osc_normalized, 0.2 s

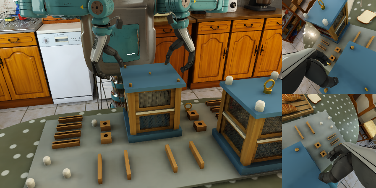R 503 -59 269, -15 53 -84, 20 -81 -55, 51, tips 15 15 125, 21 80 125, 4 82 125. L 494 174 270, -13 -47 -87, -25 -84 49, 53, tips 15 -20 125, 21 -88 125, 4 -87 125. Base. Camera 1286 -86 591, -87 14 -48, 17 98 -3

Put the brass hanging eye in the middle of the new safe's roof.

[-0.043, -0.182, 0.011, -0.103, -0.035, 0.405, 0.28, 0.000, -0.035, 0.000, 0.000, 0.011, 0.000, 0.000, -0.014, 0.000, -0.090, 0.024, 0.017, 0.095, -0.068, -0.364, 0.06, 0.000, -0.026, 0.000, 0.000, 0.032, 0.000, 0.000, 0.038, 0.000, 0.000, 0.000, 0.000]
